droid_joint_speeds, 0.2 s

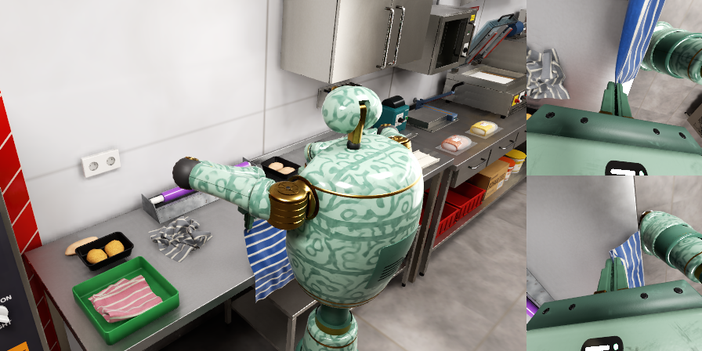R joints 71 56 -90 122 95 -95 5, 368 -234 176, 10 1 -100, -100 -2 -10, 2. L joints 94 24 -115 114 99 -79 26, 367 80 178, 10 -1 -100, -100 -2 -10, 2. Torso joints 568. Base. Camera -638 923 1105, 65 -59 -48, -66 -75 3

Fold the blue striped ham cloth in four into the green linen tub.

[-0.08, -0.07, 0.04, -0.19, -0.22, 0.13, -0.13, 1.00, -0.08, -0.04, 0.00, -0.20, -0.18, 0.04, -0.07, 1.00, 0.000, 0.000, 0.000, 0.00]
